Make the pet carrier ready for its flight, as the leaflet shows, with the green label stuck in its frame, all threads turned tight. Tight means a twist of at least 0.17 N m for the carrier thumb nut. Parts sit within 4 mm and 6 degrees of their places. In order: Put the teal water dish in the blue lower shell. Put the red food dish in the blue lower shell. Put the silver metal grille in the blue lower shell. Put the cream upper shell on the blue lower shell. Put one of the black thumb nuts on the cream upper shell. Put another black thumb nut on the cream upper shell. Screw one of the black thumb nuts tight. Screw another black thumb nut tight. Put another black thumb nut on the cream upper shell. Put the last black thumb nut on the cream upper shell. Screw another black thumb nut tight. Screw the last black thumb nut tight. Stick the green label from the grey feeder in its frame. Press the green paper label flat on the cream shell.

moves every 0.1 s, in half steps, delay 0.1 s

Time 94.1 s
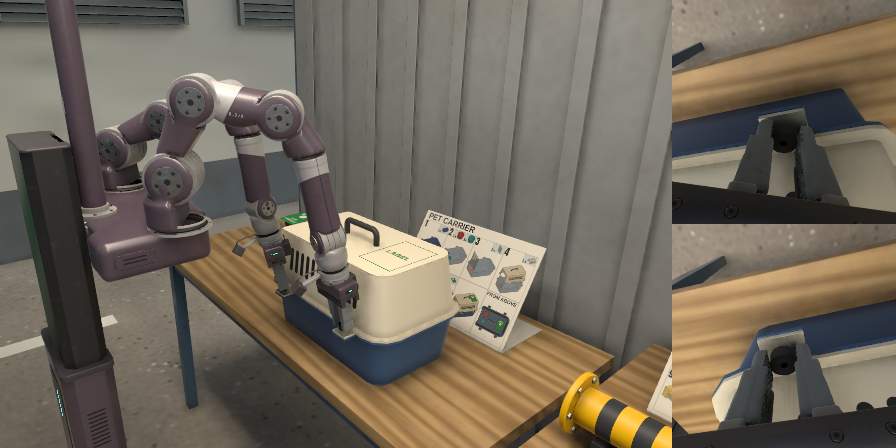C519 R502654505517598511442501582024e469533499 L461655559521598504480500598023e431532560

R498500502
R498502500
hold
R500500498
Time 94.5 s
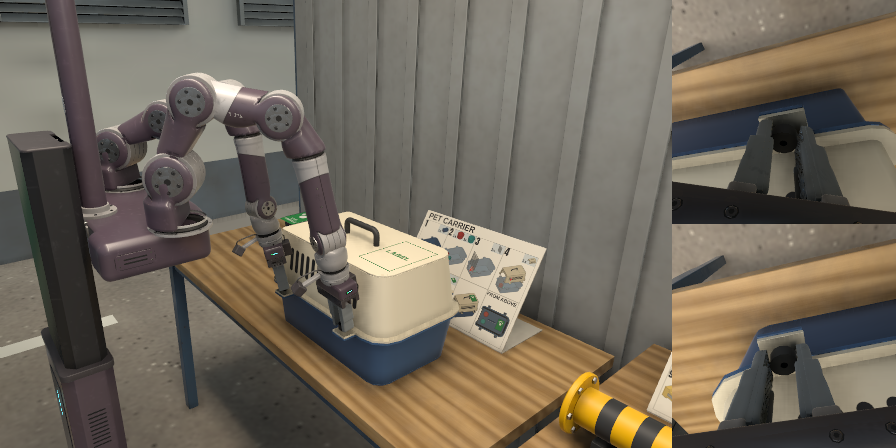C519 R502654505517598511442500582024e468533499 L461655559521598504480501598023e431532560

R502500500
R504502500
R504502502
R503500504
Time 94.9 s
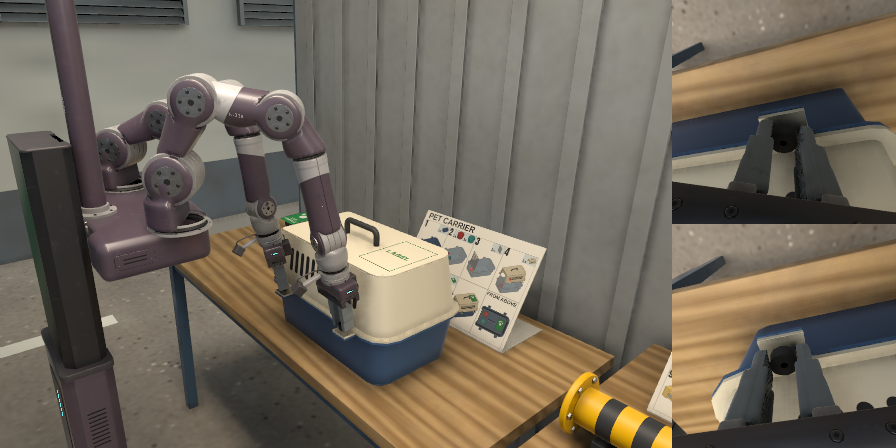C519 R502654505516598512442500581024e469533499 L461655559521598504480500598023e431532560

hold
R501500504
hold
R500500502
hold
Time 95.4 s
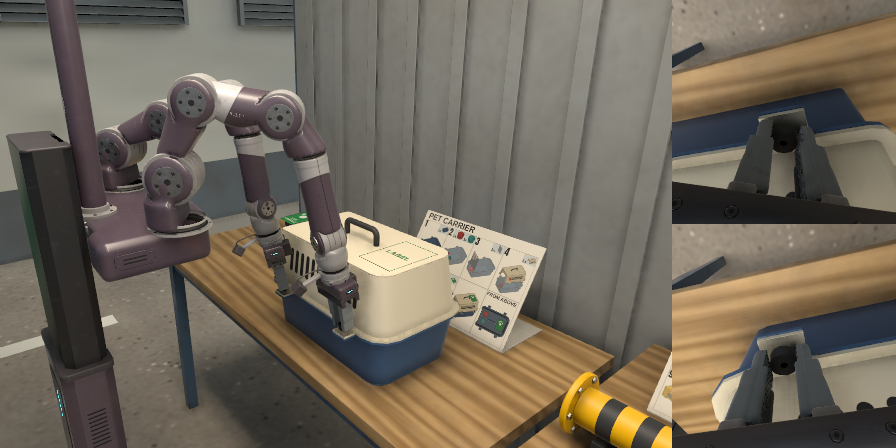C519 R502654505516598511442500582024e469533499 L461655559521598504480500598023e431532560

hold
R501500504
R503500506
R503502508
hold
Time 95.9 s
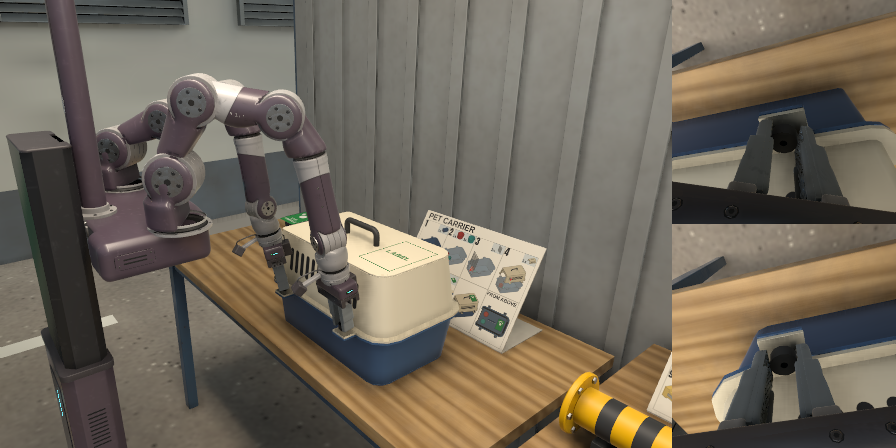C519 R502654505516598511442500582024e469533499 L461655559521598504480500598023e431532560

R501500508
R499500508502498498500
R499500506
R500500504
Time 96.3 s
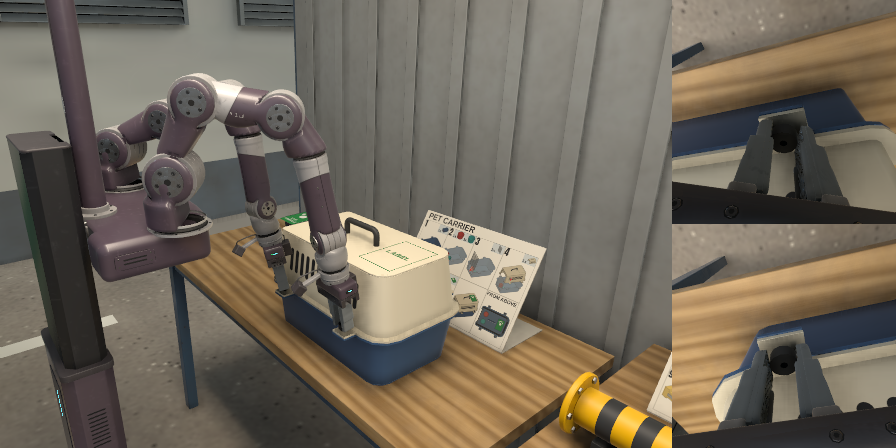C519 R502654505517598511442501581024e468533499 L461655559521598504480500598023e431532560

R500500502
R502502502
R504502502
hold
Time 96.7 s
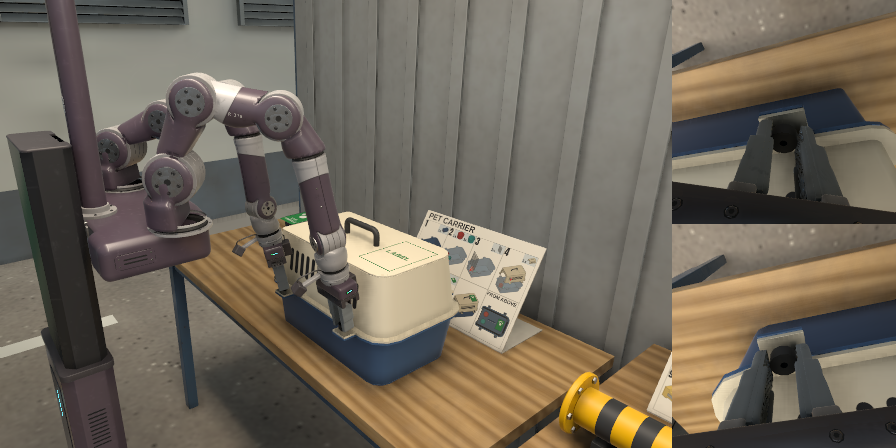C519 R502654505517598511442501581024e469533499 L461655559521598504480500598023e431532560

R506500503
R507500505
R507500507
R505500509
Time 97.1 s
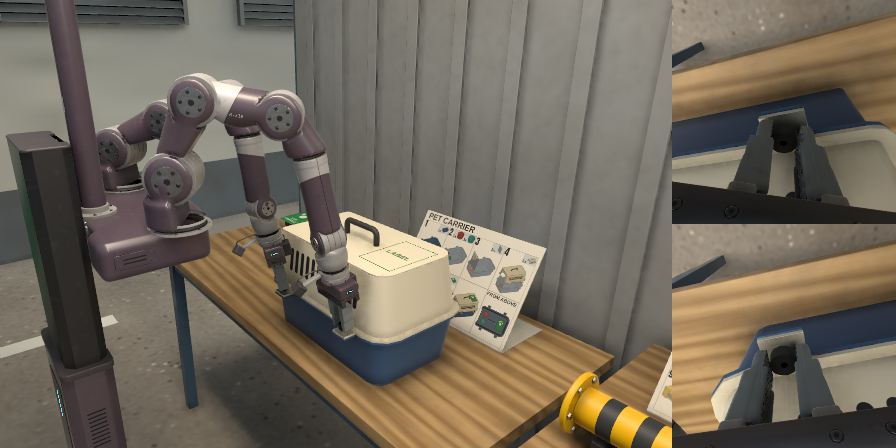C519 R502654505516598511442500581024e469533499 L461655559522598504480500598023e431532560

hold
R503500506
R501500504
hold
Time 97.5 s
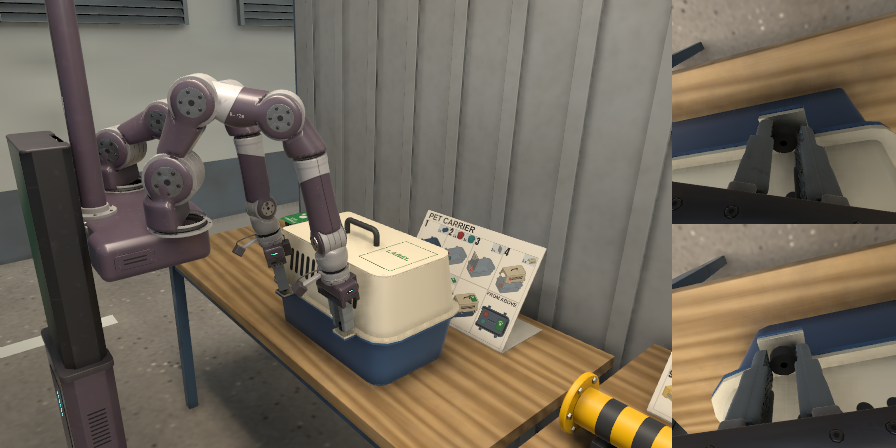C519 R502654505517598511442501581024e469533499 L461655559521598504480500598023e431532560

hold
R501498506
R503492506
R503494508
R503498508 L496504501
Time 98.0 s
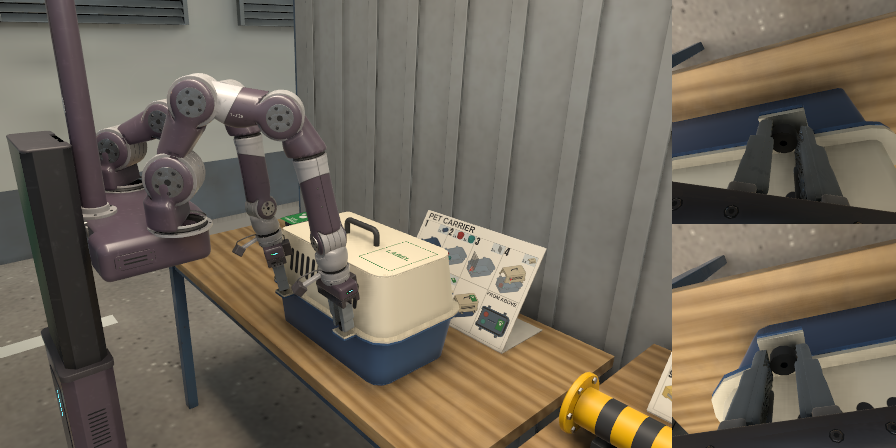C519 R503654505517598511442501581024e469533499 L462655559521598504480500598023e431532560

R501502506
R501506506
hold
hold
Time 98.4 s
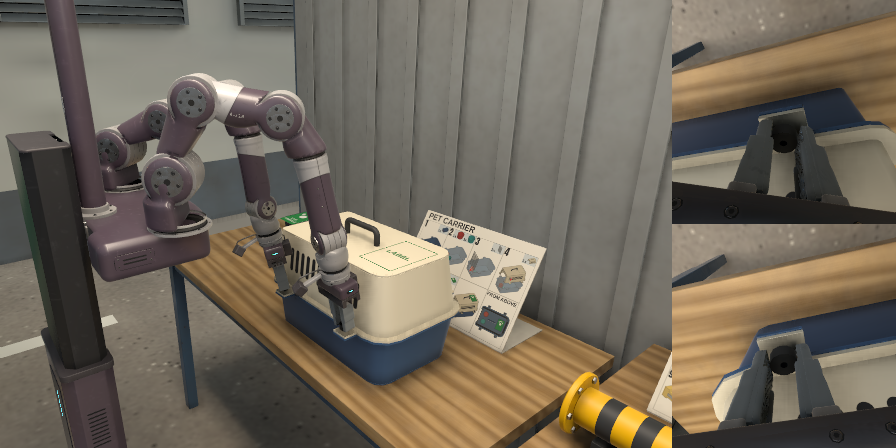C519 R503655506517598511442501581024e469533499 L462655559522598504480500598023e431532560

R499504506
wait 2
R501504508
R503502510
R502502512
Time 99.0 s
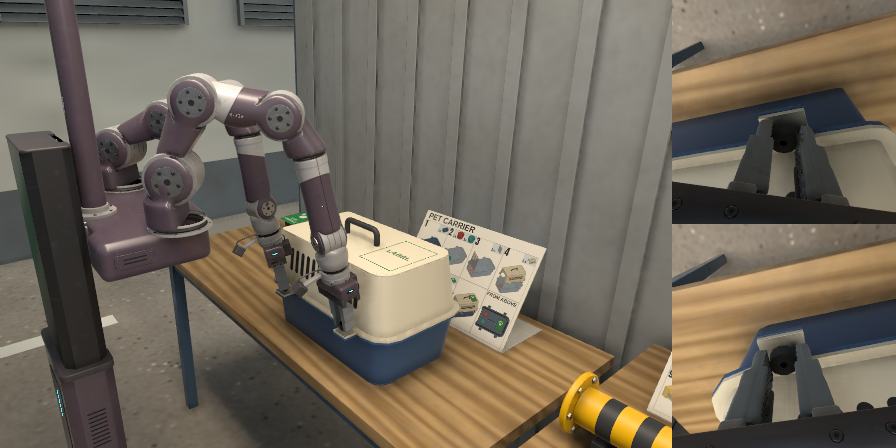C519 R503655506517598511442501582024e469533499 L462655559522598504480500598023e431532560

R500502512
R499500512
hold
R497500510
R497502508
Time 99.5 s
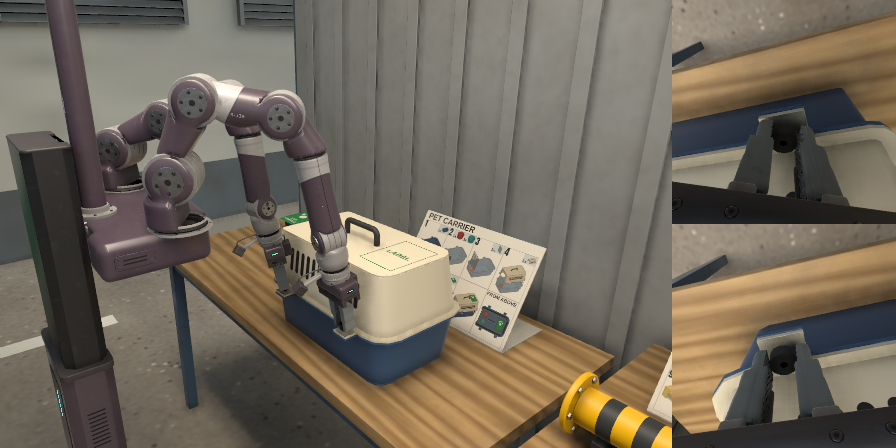C519 R503655506517598510442501582024e469533500 L462655559521598504480500598023e431532560

R497502506
R499502506
R501502504
R503502506
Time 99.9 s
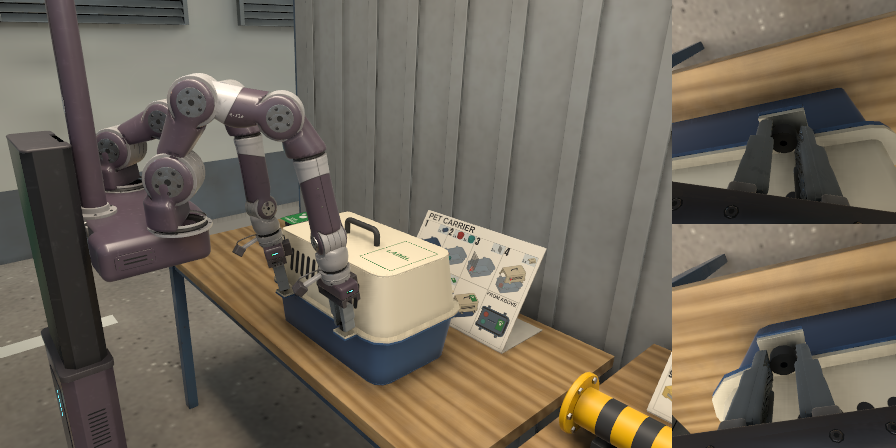C519 R503655506517598511442501581024e469533499 L462655559522598504480500598023e431532560

hold
R505500509
hold
R503500510
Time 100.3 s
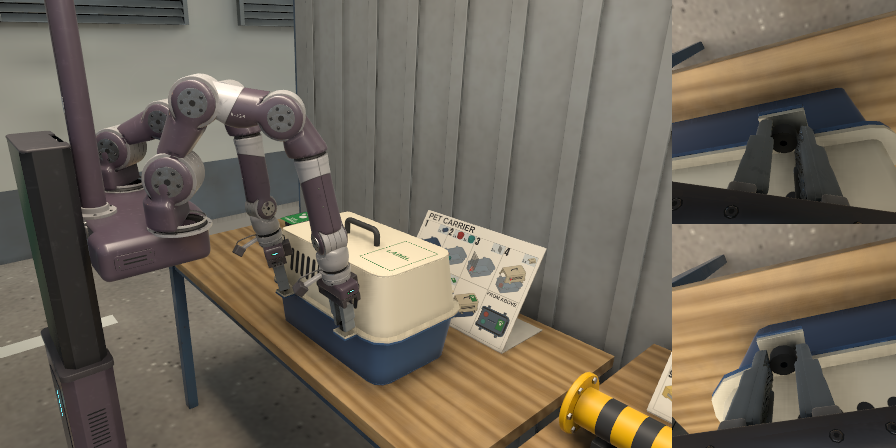C519 R503655506517598511442501581024e470533500 L462655559522598504480500598023e431532560

hold
R501502508
hold
hold
R499500508
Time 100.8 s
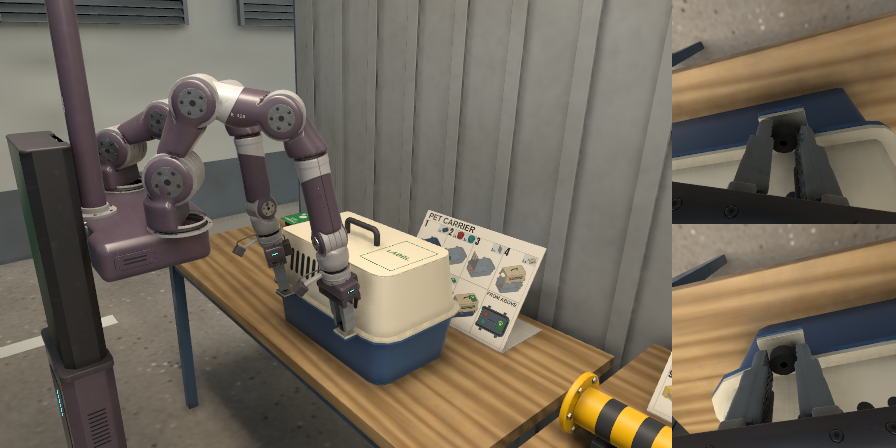C519 R503655506517598511442501582024e470533500 L462655559522598504480500598023e431532560

R501496508
R501494510
R501496510
R501498510
R499504510
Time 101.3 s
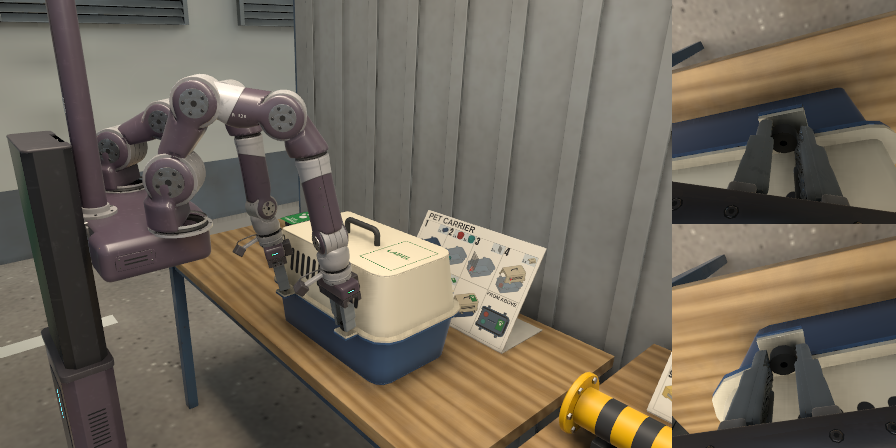C519 R503655506517598511442501581024e470533500 L462655559522598504480500598023e431532560

R499508510
hold
R499506508
R499504508
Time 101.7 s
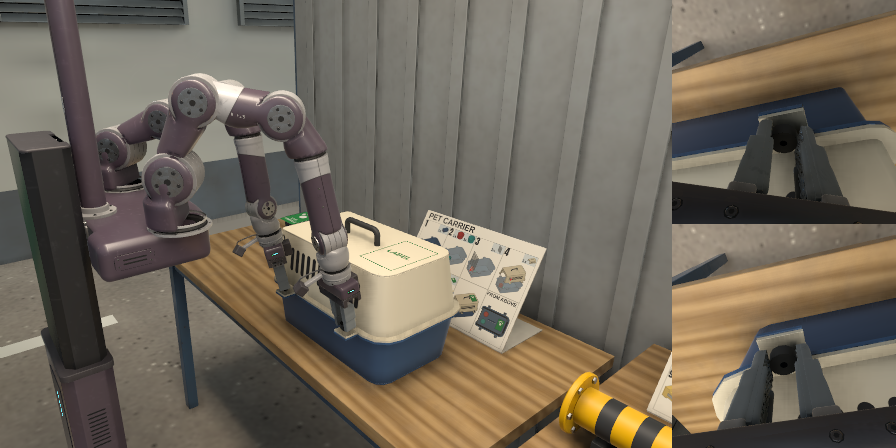C519 R503655506517598511442501581024e469533500 L462655559522598504480500598023e431532560

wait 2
R499504510
R500502512
R500502514
hold
R498502514
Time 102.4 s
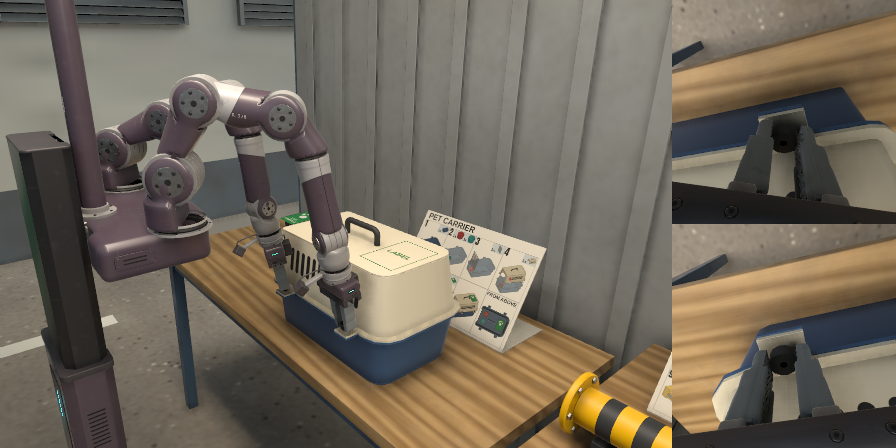C519 R504655506517598510442502582024e470533500 L462655559522598504480500598023e431532560

R497502512
R495500511
R495500509
R495502507
